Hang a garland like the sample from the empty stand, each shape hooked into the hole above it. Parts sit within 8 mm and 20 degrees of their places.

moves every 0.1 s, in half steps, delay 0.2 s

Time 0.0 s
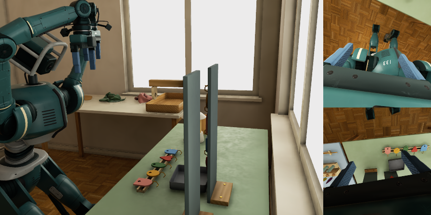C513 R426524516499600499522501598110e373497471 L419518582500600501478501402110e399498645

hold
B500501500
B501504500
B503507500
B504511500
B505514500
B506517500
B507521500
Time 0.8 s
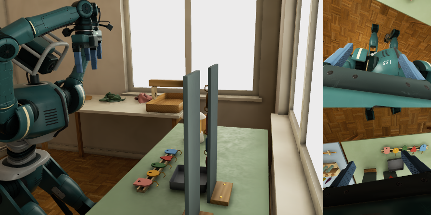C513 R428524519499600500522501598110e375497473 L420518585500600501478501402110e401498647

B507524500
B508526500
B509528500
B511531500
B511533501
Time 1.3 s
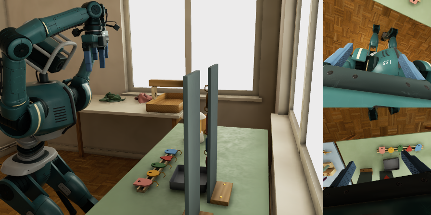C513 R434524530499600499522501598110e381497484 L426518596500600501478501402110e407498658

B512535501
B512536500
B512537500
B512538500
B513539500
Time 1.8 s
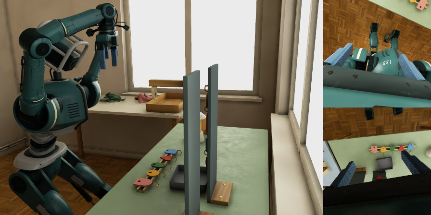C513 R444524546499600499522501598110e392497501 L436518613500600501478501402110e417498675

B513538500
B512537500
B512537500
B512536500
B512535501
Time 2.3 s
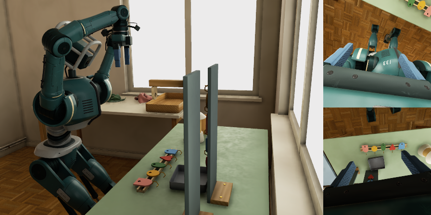C513 R456524566499600499521501598110e403497520 L448518632500600501478501402110e428498694

B511534501
B510532500
B510530500
B509527500
B508524500
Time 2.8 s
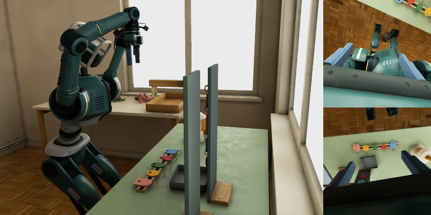C513 R466524583499600499521501598110e413497538 L458518649500600501478501402110e438498712

B507521500
B506518500
B505515500
B504512500
B503509500
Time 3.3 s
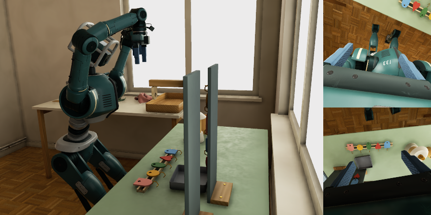C513 R473524595499600499521501598110e420497549 L465518661500600501478501402110e445498723

B502505500
hold
hold
hold
hold
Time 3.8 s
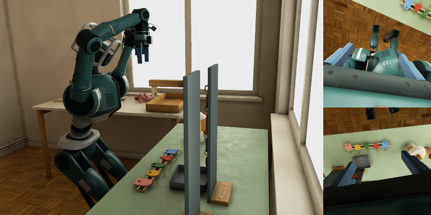C513 R475524599499600499521501598110e423497553 L467518665500600501478501402110e448498727

hold
R500506500 L500506500
R500516500e500516500 L500516500e500516500
R500530500e500534502 L500530500e500534498
R500542500e500544500 L500542500e500544500
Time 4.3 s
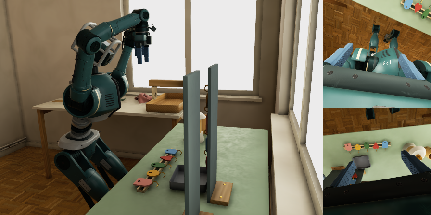C513 R475525599499600499521501598110e422497553 L467519665500600501478501402110e448499727

R500552500e501544496 L500552500e501544504
R500552500e501542496 L500552500e501544504
R500544500e500542498 L500544500e500542500
R500540500e500542500 L500540500e500542500
R500538500e500540500 L500538500e500540500
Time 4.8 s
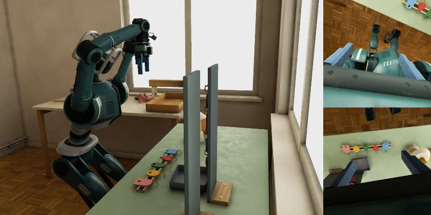C513 R475538599499600499521501598110e422508552 L467532665500600501478501402110e448510728

R500538500e500538502 L500538500e500538500
R500540500e500540500 L500540500e500540500
R500540500e500540500 L500540500e500540500
R500538500e500540500 L500536500e500540498
R500530500e499538504 L500530500e499538496
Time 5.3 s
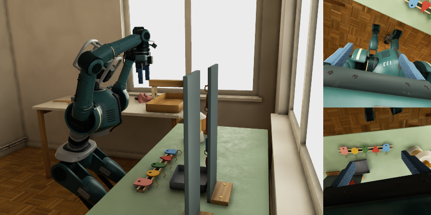C513 R475549599499600499521501598110e422519552 L467543665500600501478501402110e448521728

R500516500e501528506 L500518500e497526493
hold
hold
hold
hold
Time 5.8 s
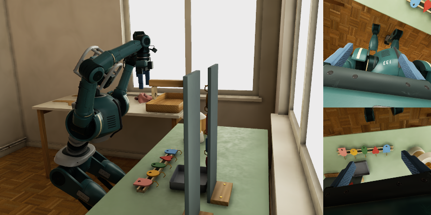C513 R475554599499600499521501598110e423527553 L467548665500600501478501402110e448529727

hold
R503514488500506500467
R508530475500516502500
R513548458501534504500
R518564445501554506500
R519570441501570506500e499524457
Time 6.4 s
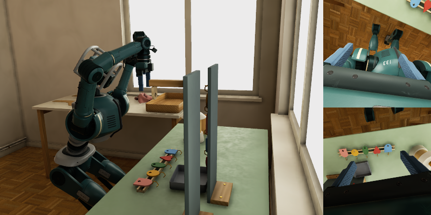C513 R476557596499600499527501596101e422528551 L467548665500600501478501402110e448528727

R517568442500578508500e508532453
R516564446498580510500e507530461
R516564448496582509500e508530465
R515562452496582509500e510532465
R512560454495580511500e511532468
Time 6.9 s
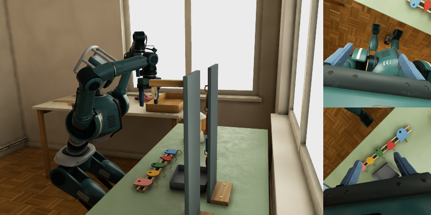C513 R481576581492600502580505560077e423535539 L467548665500600501478501402110e448528727

R512558456493580511500e510528474
R512558456491582512500e510528475
R512558456489582512500e511528478
R514558456489582512500e511530478
R512560457489580512500e513536476
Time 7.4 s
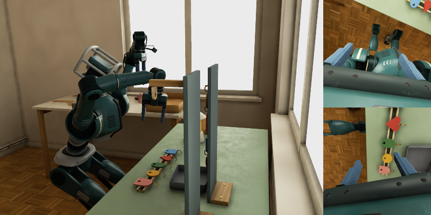C513 R484592568484599505598517486077e426544531 L467548665500600501478501402110e448528727

R512560457487580513500e513536478
R512562457484580515500e515540479
R510564457484580515500e516546475
R510568457484578515500e515546477
R510572457482578515500e516542483
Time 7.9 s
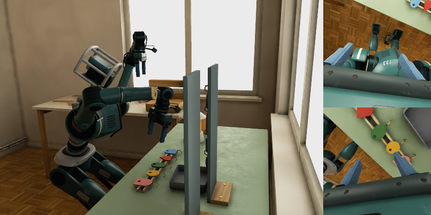C513 R488609556477597508557520420077e430553525 L467548665500600501478501402110e448529727

R509580459480576516500e514550483
R504584462480574514500e516548485
R501584469483560511500e510550484
R496578481488542510500e507550485
R494556490493522505500e503536488
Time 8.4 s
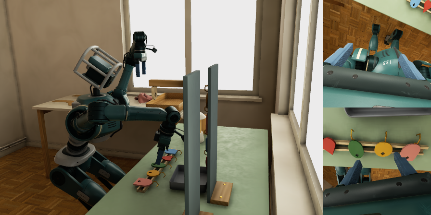C513 R490630545470595511486507401077e434566520 L467548665500600501478501402110e448528727

R495532497498508502500e498522491
R498512502e499512496
hold
hold
hold
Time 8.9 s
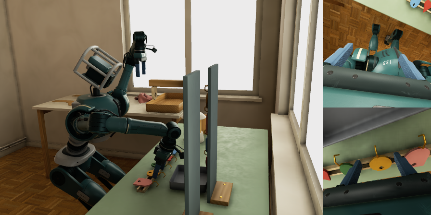C513 R489643542468594512465500406077e435575517 L467548665500600501478501402110e448528727

R487492501
R474486505
R472494506498500498500
R478506505498500500492
R487512503
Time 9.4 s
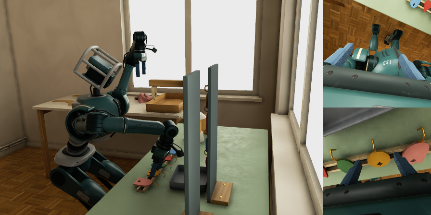C513 R485641543468594512466500406077e433575516 L467548665500600501478501402110e448529727

R491516502
hold
hold
R500500500500500500476
hold
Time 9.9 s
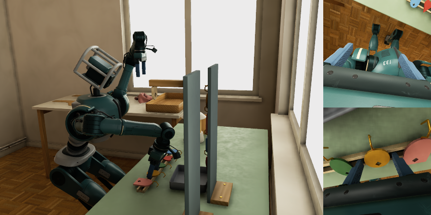C513 R482644543468594511466500406069e430576514 L467548665500600501478501402110e448529727

hold
hold
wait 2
R500490500
R500476498500500498500
R500450492499500494500
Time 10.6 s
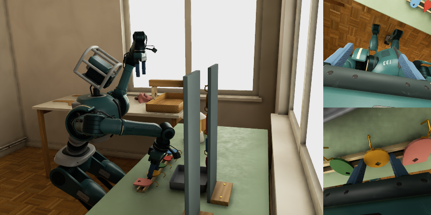C513 R482644543468594511466500406056e430576514 L467548665500600501478501402110e448529727

R500424484495500487500
R499406469490500473500
R499398457486500462500e424480483
R498400442482500453500
R499402432479500446500
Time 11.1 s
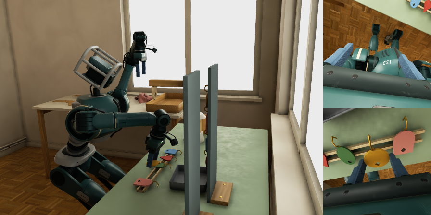C513 R483628539480598507466500406056e422572512 L467548665500600501478501402110e448529727

R498406424478502442500
R497406420477502439500
R496406415477500438500
R497406411475500435500
R495408411475500435500
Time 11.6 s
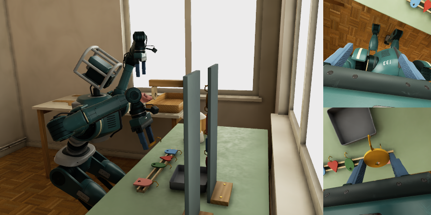C513 R482601520532594489465501406056e398578507 L467548665500600501478501402110e448529727

R493408410475500437500
R494408408475502437500
R492408406477502438500
R493410404478500442500
R495412405480500444500
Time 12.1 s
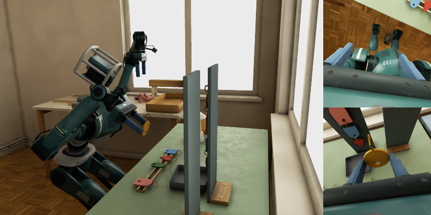C513 R481575496579554472466501406056e383596507 L467548665500600501478501402110e448529727

R498420407482502451500
R505430415484502460500
R510450437490500473500
R511470459495500487500
R508486481497500493500
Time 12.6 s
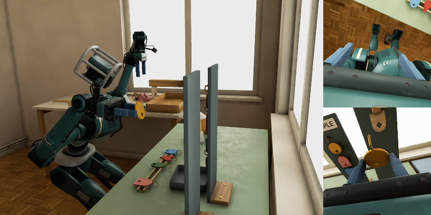C513 R481552470594506466466501406056e379602508 L467548665500600501478501402110e448529727

hold
hold
hold
hold
R511504496
R524508495
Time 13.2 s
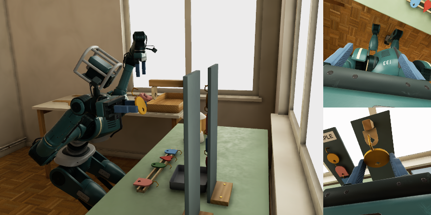C513 R482547465594498466466500406056e380600507 L467548665500600501478501402110e447529727

R534510493
R539512492
R537512492
R531510490
R526508492
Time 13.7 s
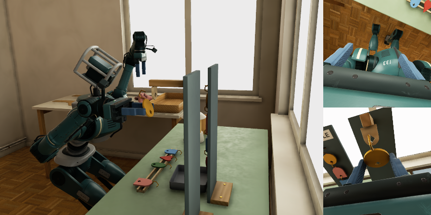C513 R489550464594498466466501406056e382596507 L467548665500600501478501402110e448529727

R522508493502500502500
R518506494
R513506495503500507500
R505508497506500518500
R495506503509500525500
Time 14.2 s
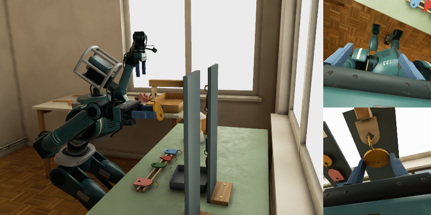C513 R496552461594499466466501406056e386592506 L467548665500600501478501402110e448529727

R489506506510502529500
R487506505512500529500
R489506506510500527500
R491504504508500520500
R498502502504500511500
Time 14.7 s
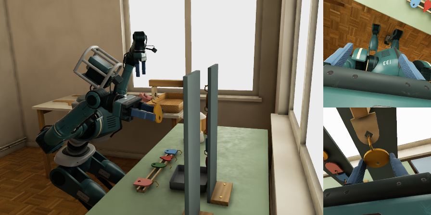C513 R495554462592523467466501406056e390587506 L467548665500600501478501402110e448529727

R500502500501500504500
hold
hold
R502502500
R502504500500500500521
hold
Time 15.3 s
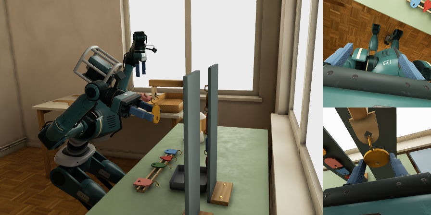C513 R493554462589533468466501406056e392584506 L467548665500600501478501402110e448529727

hold
hold
hold
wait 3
R491500502
R479502510500500502500
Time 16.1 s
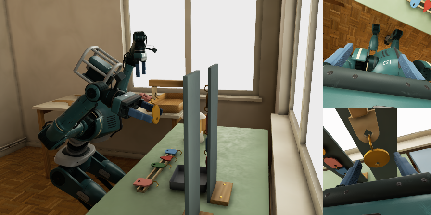C513 R494555462589533468466501406077e392584506 L467548665500600501478501402110e448529727

R466516525501500506500
R458534542505500513500
R462560561510500527500
R473582576516500540500
R484598582519498551500
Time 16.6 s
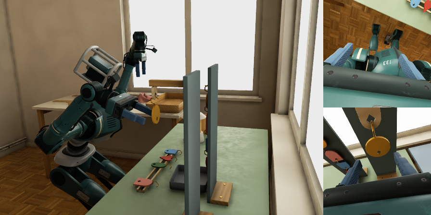C513 R487558468587538468466500406077e387589506 L467548665500600501478501402110e448529727

R490606584524498559500
R494608583525500563500
R496608581524500567500e541452501
R495606579526498567500e549450503
R493602578526498565500e558454505
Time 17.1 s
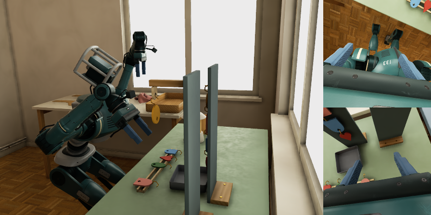C513 R482584489559578479465501406077e390587506 L467548665500600501478501402110e448529727

R494606574525498565500e566464507
R494606572523500562500e572470510
R493604566522500556500e573480512
R491602557519500551500
R490596545516500538500
